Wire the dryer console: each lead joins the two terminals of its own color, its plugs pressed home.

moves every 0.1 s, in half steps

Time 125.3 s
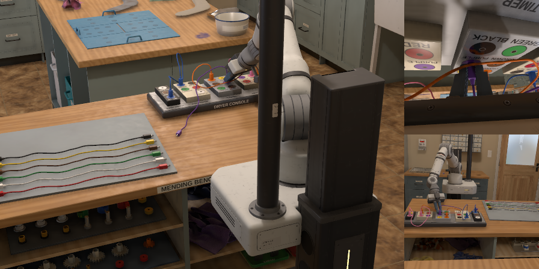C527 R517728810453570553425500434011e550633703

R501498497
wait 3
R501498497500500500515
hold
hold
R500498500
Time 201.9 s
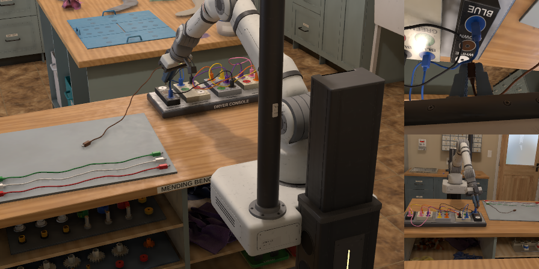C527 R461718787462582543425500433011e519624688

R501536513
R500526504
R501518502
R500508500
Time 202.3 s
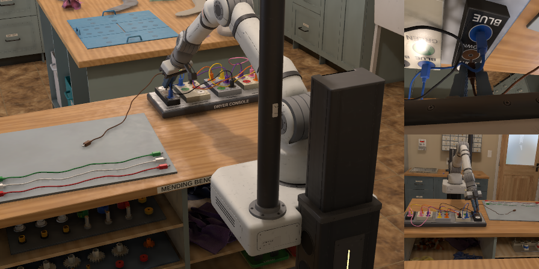C527 R461724788462582543425500434011e519628691

hold
hold
hold
R500504500
R501508497
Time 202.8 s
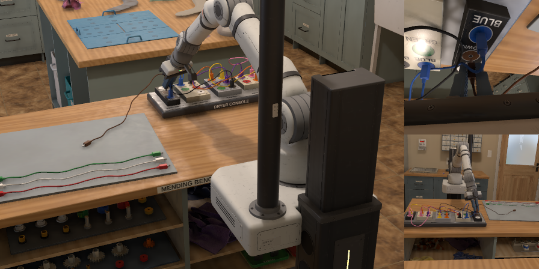C527 R461724788462582543425500433011e518628691

R501512497
R500512500
R500516500
R500520500
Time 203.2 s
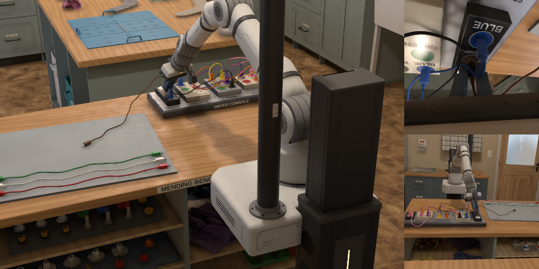C527 R461726788462582543425500434011e518629692

R500524500
R499528498
R499532498
R499532498
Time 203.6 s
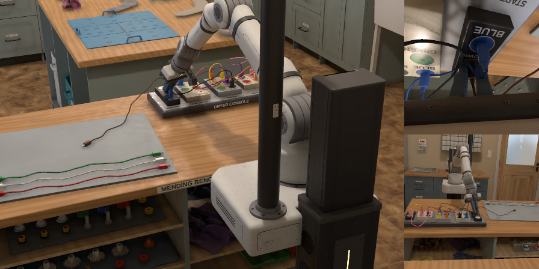C527 R461728788461581544425500434011e518630692

R499530498
R499528498
R499522498
R499512498
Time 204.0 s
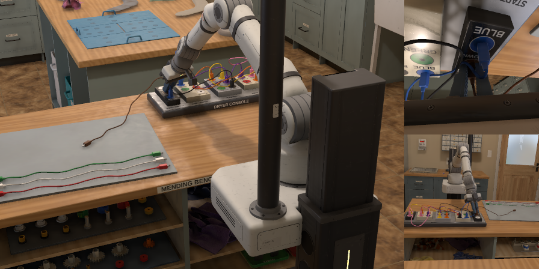C527 R461728788461581544425500434011e518630692

R499506498
R499498498
hold
hold
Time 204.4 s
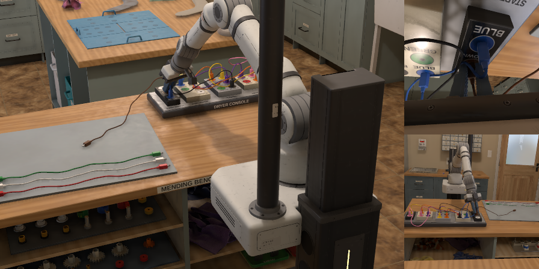C527 R461728788462582543425500434011e518630692

R499498498500500500515
hold
hold
hold
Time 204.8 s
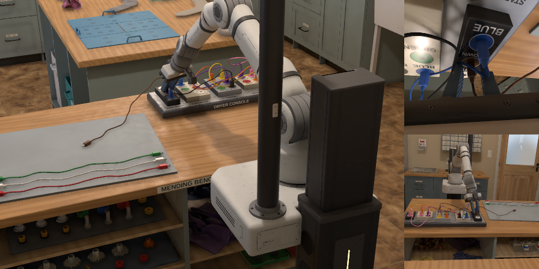C527 R461727788462582543425500434026e518630692

hold
hold
R502498499
R503494498
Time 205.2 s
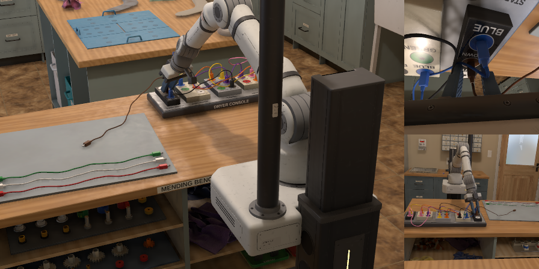C527 R461727788462582543425500434026e518630692

R506486494
R507466489499500498500
R508448482498504497500
R507432468493508495500
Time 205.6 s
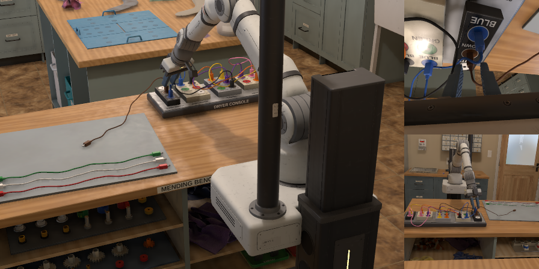C527 R462719784464583542424500435026e519624689

R500422456488512491500
R483428443479520484500
R463442431469530478500
R443466420461538476500
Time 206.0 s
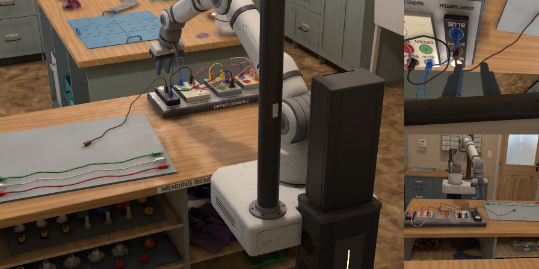C527 R457704771481593531414499450026e516616680

R429484407457542476500
R422496395451544479500
R421498389448546481500
R424500387445546488500
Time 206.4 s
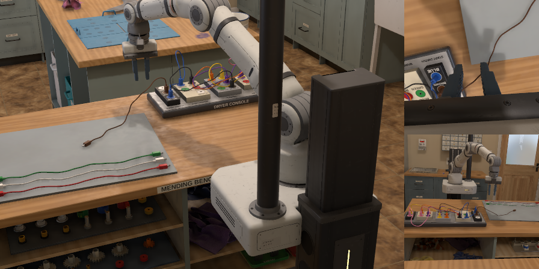C527 R441703749501600498402500482026e502628680

R423504389443544493500
R423506397443544498500
R422514407444544502500
R428530421447542507500
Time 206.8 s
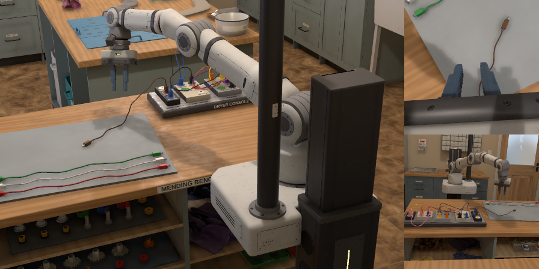C527 R424705727494591459401500515026e492647683

R437546434449542511500
R449564446451540514500
R457578460455538519500
R462580473461536520500
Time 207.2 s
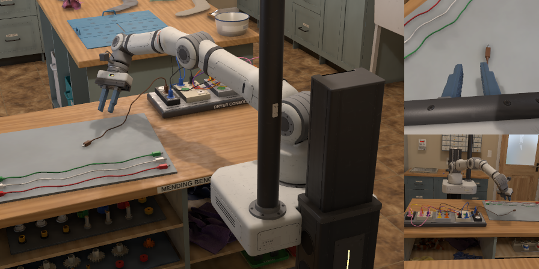C527 R414720717471571436409500542026e491657686

R462570482469530518500
R461552497477522513500
R463532507487514510500
R479516507494508506500
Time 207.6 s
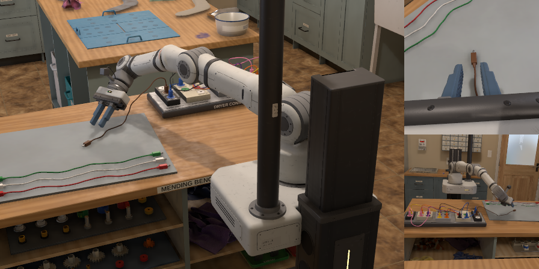C527 R406729716456558432416500554026e491670689

R492504502
hold
hold
hold
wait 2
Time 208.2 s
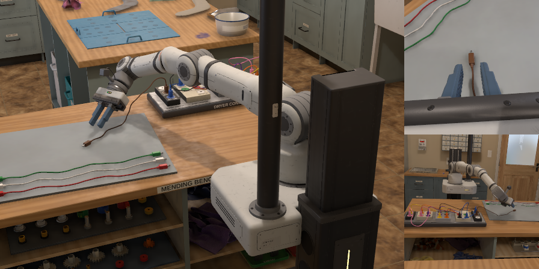C527 R406729717455558432417500555026e491672689

R503498501
hold
hold
hold
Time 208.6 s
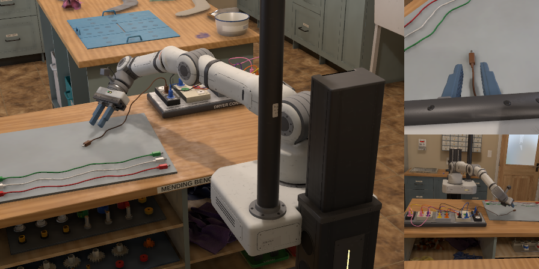C527 R406729717455558432417500555026e491671689

R495508491
R487518482
R479528468
R475536459
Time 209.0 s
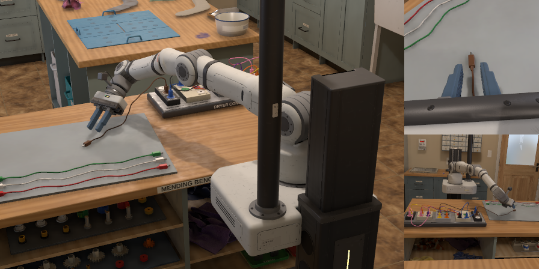C527 R403733713455558432417500555026e490671687

R476536461
R481534471
R488524484498500501500
R495514491
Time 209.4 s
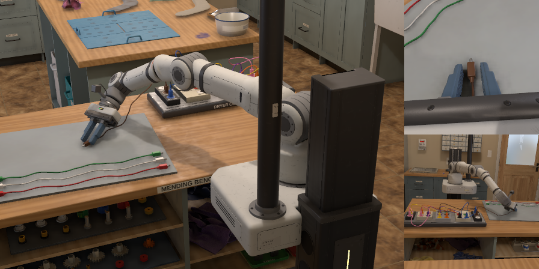C527 R399740707455557431417500555026e487673685

R498506497500500500500
hold
hold
hold
R502504499499500498474
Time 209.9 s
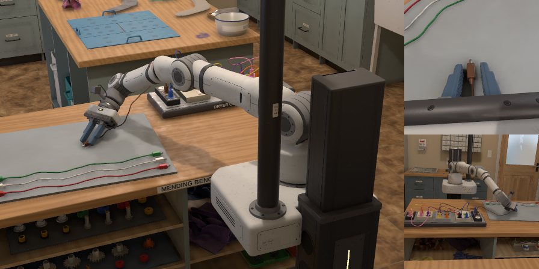C527 R399740706455557431416500555026e486674685

hold
hold
R501504502502500499500
hold
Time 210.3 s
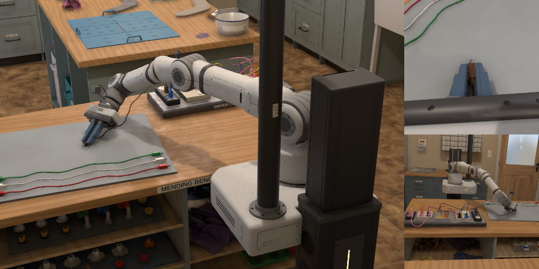C527 R399740706455557431416500555011e486674685

hold
hold
R502494499
R505482497
R515456498505494497500
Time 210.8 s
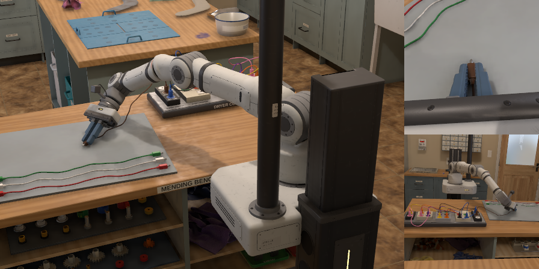C527 R399739706455557431416500555011e486671685

R528436505512486493500
R536416514523478487500
R541404520531472485500
R544396525537466484500
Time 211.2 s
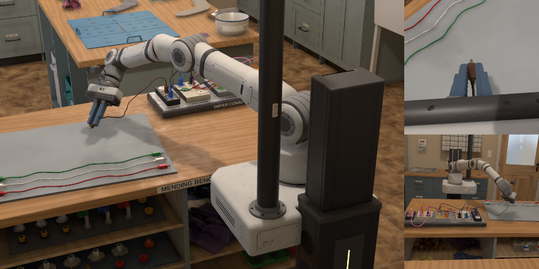C527 R406722708470570436409499542011e488656683

R547400531539462484500
R552414542541464488500
R557434552541466491500
R570456566537468493500
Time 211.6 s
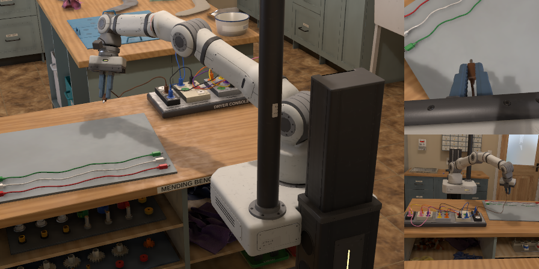C527 R418703717491589455401499517011e489644679

R578478576535470494500
R582490584535472496500
R583494589535472501500
R587496588534472504500
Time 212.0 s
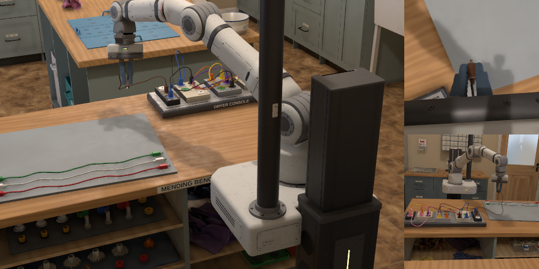C527 R435700735500598479400499495011e497632679

R592498586534472504500
R597496581532472505500
R597496578533472506500
R599498577533472509500
